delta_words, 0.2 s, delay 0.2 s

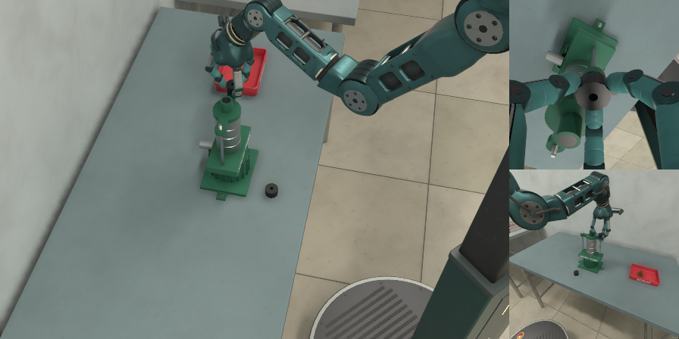R -51 1108 1102, -1 100 1, 96 1 -26, 29, tips 0 -23 152, 19 11 152, -19 11 152. Base. Camera 1363, 0 79 61, 100 0 0

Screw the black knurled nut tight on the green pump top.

R left 1 ccw 41 open 10t500493500i507504500m493503500 B500500500
